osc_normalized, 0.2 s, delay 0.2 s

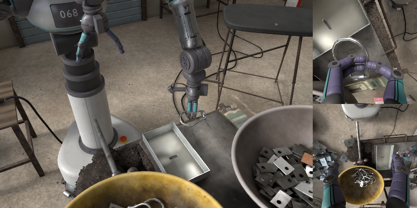R 326 9 290, 0 0 -100, 0 100 0, 83, tips 0 -50 96, 8 49 97, -8 49 97. L 410 223 77, 11 -2 -99, -81 57 -10, 0, tips 0 7 83, 8 -4 85, -8 -4 84. Camera 839 -104 600, -66 33 -68, 45 89 0

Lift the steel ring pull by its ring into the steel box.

[0.000, 0.000, 0.000, 0.000, 0.000, 0.000, -1.00, 0.000, 0.000, 0.000, 0.000, 0.000, 0.000, 0.000, 0.000, 0.000, 0.087, -0.102, 0.024, 0.027, 0.001, -0.237, 1.00, 0.000, -0.001, -0.010, 0.000, 0.000, 0.000, 0.000, 0.000, 0.000]
